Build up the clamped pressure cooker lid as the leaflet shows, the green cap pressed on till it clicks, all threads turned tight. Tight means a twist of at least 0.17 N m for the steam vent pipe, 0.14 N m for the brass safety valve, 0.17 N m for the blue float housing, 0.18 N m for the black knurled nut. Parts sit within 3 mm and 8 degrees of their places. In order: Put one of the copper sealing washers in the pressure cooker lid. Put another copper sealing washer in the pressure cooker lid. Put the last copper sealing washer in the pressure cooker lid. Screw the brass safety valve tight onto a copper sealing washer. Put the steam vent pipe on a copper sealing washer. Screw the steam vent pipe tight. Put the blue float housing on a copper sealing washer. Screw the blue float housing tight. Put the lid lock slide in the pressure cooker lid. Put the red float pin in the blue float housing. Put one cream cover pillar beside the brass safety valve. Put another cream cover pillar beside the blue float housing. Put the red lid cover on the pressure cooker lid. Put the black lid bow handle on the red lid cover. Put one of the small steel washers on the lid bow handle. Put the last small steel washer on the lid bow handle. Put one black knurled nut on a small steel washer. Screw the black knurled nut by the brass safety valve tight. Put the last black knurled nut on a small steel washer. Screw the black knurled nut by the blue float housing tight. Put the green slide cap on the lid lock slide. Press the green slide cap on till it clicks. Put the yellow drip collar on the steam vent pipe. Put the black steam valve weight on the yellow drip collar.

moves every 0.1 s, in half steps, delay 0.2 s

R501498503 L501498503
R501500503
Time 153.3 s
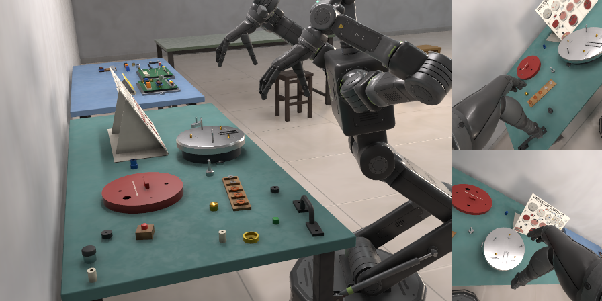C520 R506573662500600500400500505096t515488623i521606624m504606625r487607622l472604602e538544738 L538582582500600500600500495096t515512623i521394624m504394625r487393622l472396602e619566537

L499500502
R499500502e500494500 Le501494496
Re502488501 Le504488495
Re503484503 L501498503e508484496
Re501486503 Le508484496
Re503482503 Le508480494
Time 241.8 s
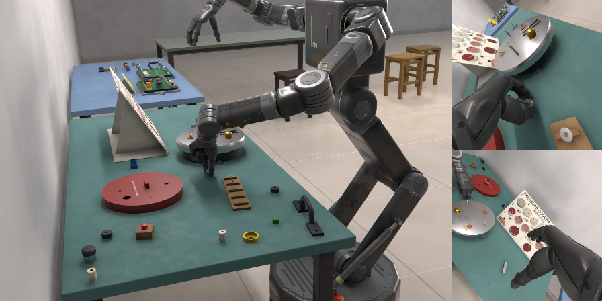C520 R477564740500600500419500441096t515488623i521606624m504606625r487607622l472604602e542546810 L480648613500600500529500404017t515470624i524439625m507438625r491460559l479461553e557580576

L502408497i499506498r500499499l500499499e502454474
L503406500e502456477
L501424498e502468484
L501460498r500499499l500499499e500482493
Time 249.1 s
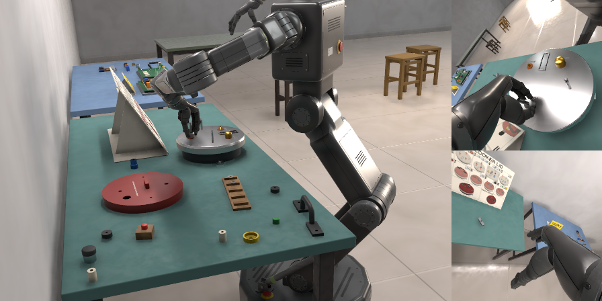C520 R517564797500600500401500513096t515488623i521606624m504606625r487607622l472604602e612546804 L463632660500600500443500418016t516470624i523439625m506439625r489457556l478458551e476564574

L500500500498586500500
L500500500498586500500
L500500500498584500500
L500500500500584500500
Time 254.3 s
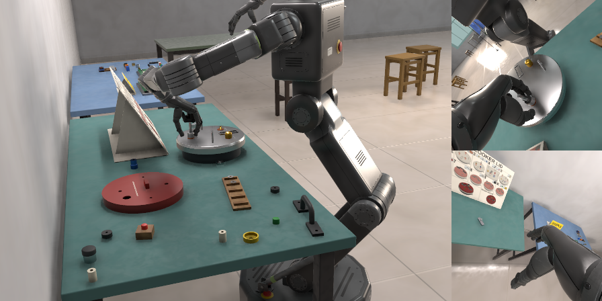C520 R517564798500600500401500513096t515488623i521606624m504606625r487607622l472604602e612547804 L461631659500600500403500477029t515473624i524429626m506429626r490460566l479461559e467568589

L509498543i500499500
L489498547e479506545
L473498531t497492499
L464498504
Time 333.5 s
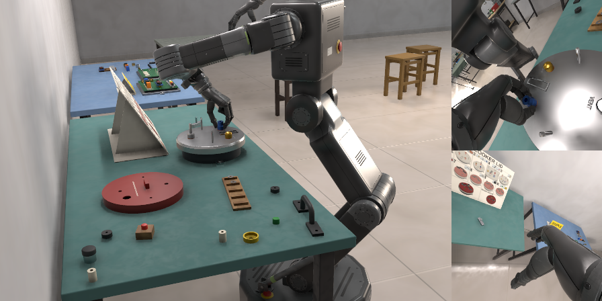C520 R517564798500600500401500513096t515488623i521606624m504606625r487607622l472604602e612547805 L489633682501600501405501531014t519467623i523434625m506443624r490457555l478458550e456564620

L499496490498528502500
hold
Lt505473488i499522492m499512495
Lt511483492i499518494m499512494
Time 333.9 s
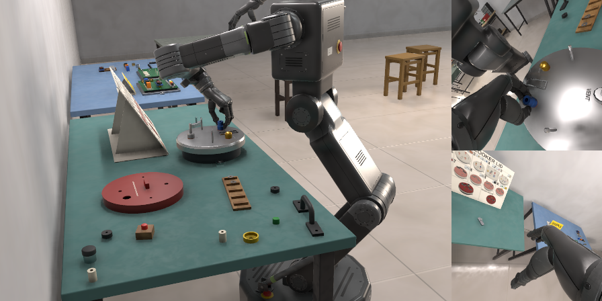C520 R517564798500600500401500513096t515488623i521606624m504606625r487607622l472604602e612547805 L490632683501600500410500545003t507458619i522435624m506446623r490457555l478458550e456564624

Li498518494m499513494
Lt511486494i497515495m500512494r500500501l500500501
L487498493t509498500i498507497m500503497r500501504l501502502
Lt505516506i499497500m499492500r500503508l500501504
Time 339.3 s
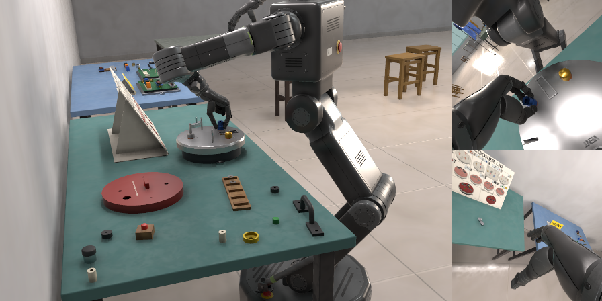C520 R517564798500600500401500513096t515488623i521606624m504606625r487607622l472604602e612547805 L488632682500600501401500487012t522468624i526438626m505444625r490457556l478458551e458563608

hold
Lt487467484i495524490
L503494494498504500500
L503494494498516500500
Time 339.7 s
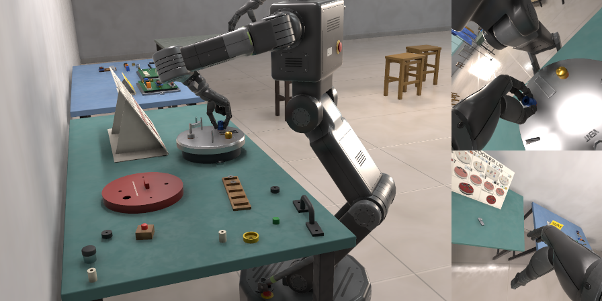C520 R517564797500600500401500513096t515488623i521606624m504606625r487607622l472604602e612547805 L488632682500600501400500492012t522467624i525437626m504444625r490457556l478458551e458564610

L503494494498528500500
L503494494498524500500
Lt499468485i494527489m500513494
L493496491t515480491i495521492m500516492
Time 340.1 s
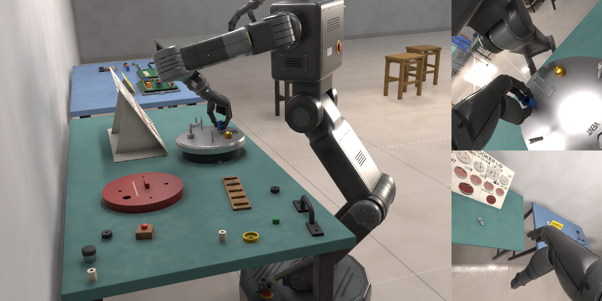C520 R517564798500600500401500513096t515488623i521606624m504606625r487607622l472604602e612547804 L489632682501600500400501503000t504456619i525439626m505447624r490457556l478458551e457564612

hold
Lt516481491i496521491m501517491
Lt514484494i496519492m503515492r499500501l500500501
L493496491t509500501i500507496m501503496r499500503
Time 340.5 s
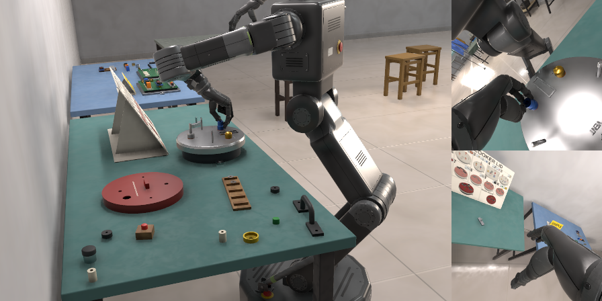C520 R518564798500600500401500513096t515488623i521606624m504606625r487607622l472604602e612547805 L490632682501600500400501505000t504452618i524441626m503446625r490457556l478458551e457564614

Lt510519506i503494499m501487500r500502507l501501504
L493494491t509526506i501488499m503484500r500503508l501502505
Lt511525505i501488500m502485501
Lt510517502r500501503
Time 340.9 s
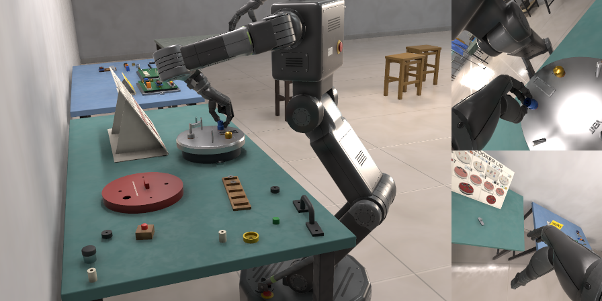C520 R517564798500600500401500513096t515488623i521606624m504606625r487607622l472604602e612547805 L489632682500600500400500505010t506462621i523435625m505439624r490458561l478459554e457564614

Lt503505500i500498500r500500502l500500502
Lt500499500i500501500
Lt498496500l500500502
hold
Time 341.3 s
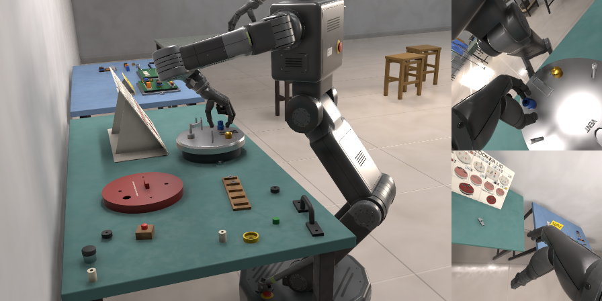C520 R517564797500600500401500513096t515488623i521606624m504606625r487607622l472604602e612547804 L489631681500600500400500505040t516482624i524426625m506428625r490460566l478460558e457563613

hold
L500500496l501501501
L500502496
hold
hold
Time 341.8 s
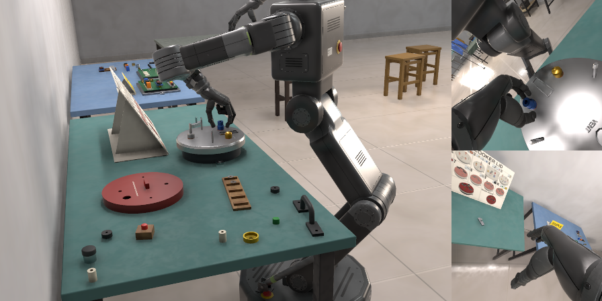C520 R517564797500600500401500513096t515488623i521606624m504606625r487607622l472604602e612547804 L489631681500600500400500505036t515479625i524427625m506428625r490460566l479461559e457563613

hold
L500478498e498484496
L498458500502498500500e496472498
L492446517502490500500e494470503
L484450538500482500500e494482517
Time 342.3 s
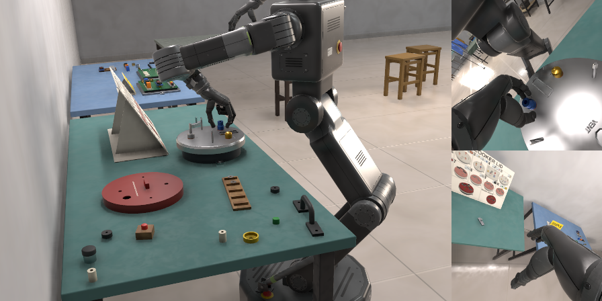C520 R517564797500600500401500513096t515488623i521606624m504606625r487607622l472604602e612547804 L489631681500600500400500505036t515479625i524427625m506428625r490460566l479461560e457563613

L475462563500474500500e494492533
L470480576500470500500e493494545
L468500578500468500500
L471512568500470500500
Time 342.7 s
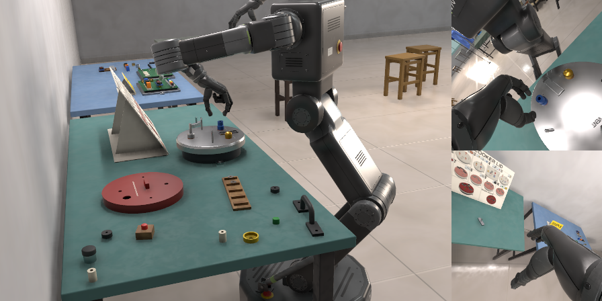C520 R517564797500600500401500513096t515488623i521606624m504606625r487607622l472604602e612546804 L486621688500600500400500494036t515479625i524427625m506428625r490460566l479461560e456558616

L483512542
L492504515502492502500
hold
L502498496
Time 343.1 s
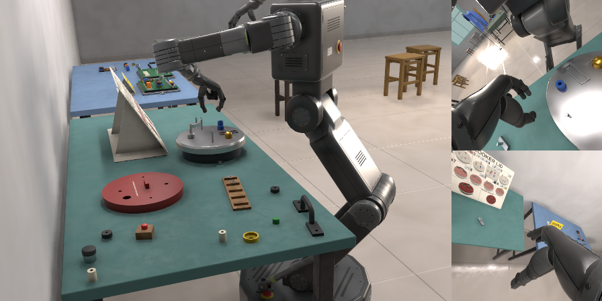C520 R517564798500600500401500513096t515488623i521606624m504606625r487607622l472604602e612547804 L480622702501600499403500475036t515479625i524427625m506428625r490460566l479461560e455560624

hold
hold
hold
Lt500504500i499495501m500504498
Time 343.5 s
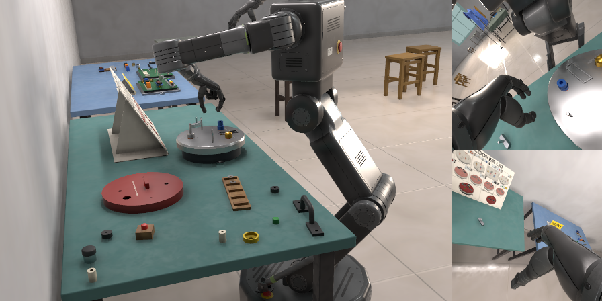C520 R517564797500600500401500513096t515488623i521606624m504606625r487607622l472604602e612547805 L480622702500600500403500474036t515479625i524427625m506428625r490460566l479461560e455560624

Lt500514501i497484502m499517487
Lt500525500i495475500m499528468
Lt501526499i495477498m500522459
Lt500520497i494484496m501509467
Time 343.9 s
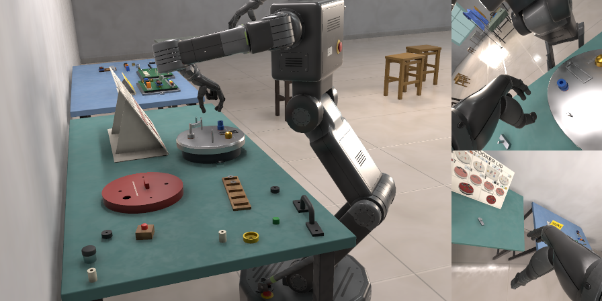C520 R517564798500600500401500513096t515488623i521606624m504606625r487607622l472604602e612547804 L480622702500600500403500474041t515484625i523420627m506435620r490460566l479461560e455560624

Lt500510498m501502486
Lm501500494
Lm500500497
hold
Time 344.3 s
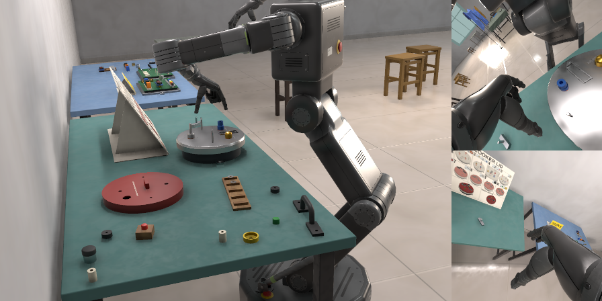C520 R517564797500600500401500513096t515488623i521606624m504606625r487607622l472604602e612547804 L480622702500600500403500475070t515511623i516396624m506457577r490460566l479461560e455560624

hold
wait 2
L494488515500494500500t500496501i500511502
L486478534500486500500t500490501i500512502
L477480561500476500500t500487501i500510501
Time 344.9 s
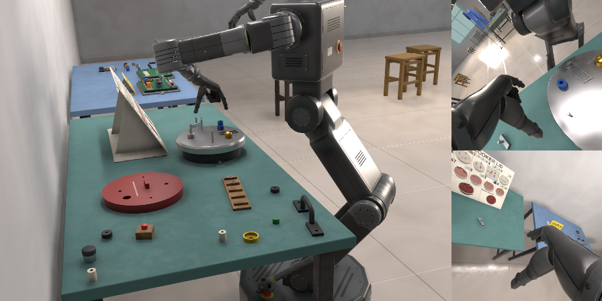C520 R517564797500600500401500513096t515488623i521606624m504606625r487607622l472604602e612547804 L480622702500600500403500474071t515512623i515395623m506457575r490460566l479461560e455560624

L468490578500468500500t500493501i500503501
L464500589500464500500t500490501i500513501m500500498r500500499l500500499e505502560
L462508593500464500500t500498500i500503500m500500499r501500500l500500499e507500568
L462516593502464500500t500494500i500504500r500500499
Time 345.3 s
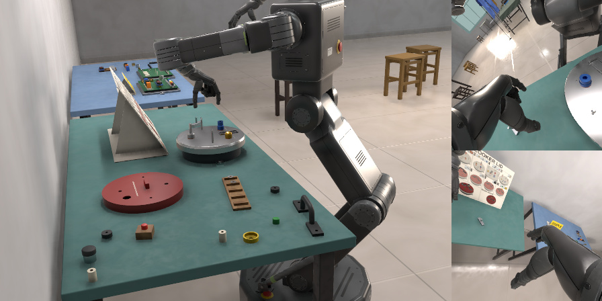C520 R517564798500600500401500513096t515488623i521606624m504606625r487607622l472604602e612547804 L475620716500600500410500457053t515500625i515407626m506457574r490460566l479461560e455559631

L464522591502464502500t500480499i501516499m500500498r500500498l500500498
L464530589502464502500t500501500i500497500m500500501r499500500l500500501
L465538586502464502500t500507499r500500501
L470550576500466502500
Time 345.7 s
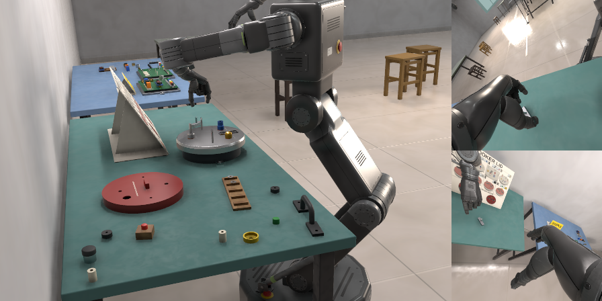C520 R517564798500600500401500513096t515488623i521606624m504606625r487607622l472604602e612547805 L467623735501600500423500436031t515485625i515422626m506457572r490460565l479461558e458561645

L475556563500472502500
L484560540502478502500e527528545
L490556521502484502500
L495534507502490502500
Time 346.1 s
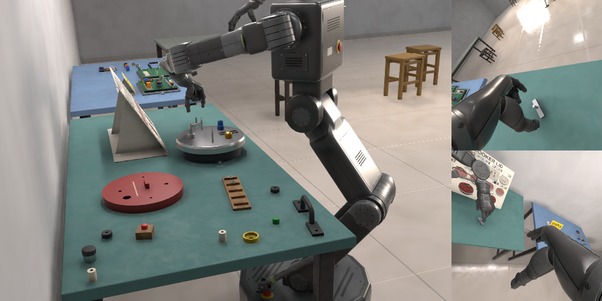C520 R517564798500600500401500513096t515488623i521606624m504606625r487607622l472604602e612547805 L462634750501600499438500421048t515496624i515410626m506457574r490460566l479461560e464567659

hold
L500498498
hold
hold
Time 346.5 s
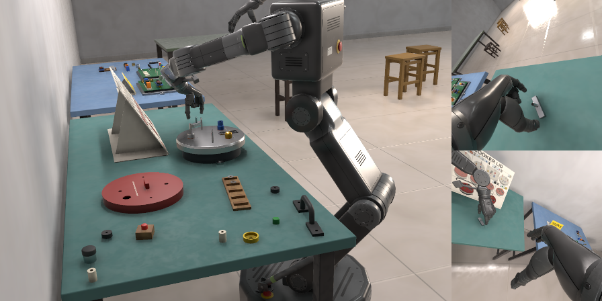C520 R517564797500600500401500513096t515488623i521606624m504606625r487607622l472604602e612546805 L461640751501600500443500418049t515497624i515410626m506457574r490460566l479461560e466570663

L502498498
hold
hold
L502496498
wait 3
L503512494
L505528491
L505538493
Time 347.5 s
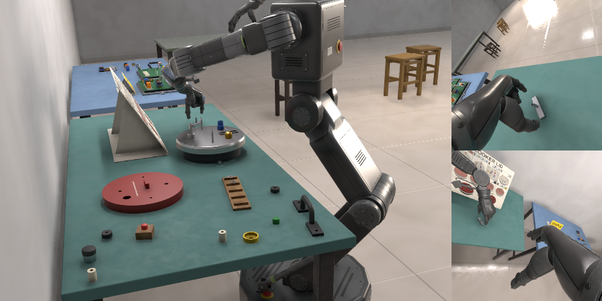C520 R517564798500600500401500513096t515488623i521606624m504606625r487607622l472604602e612546804 L461640751500600500443500418049t515497624i515410626m506457574r490460566l479461560e466570663

L504536496
L502528498
L502522498
L500510498
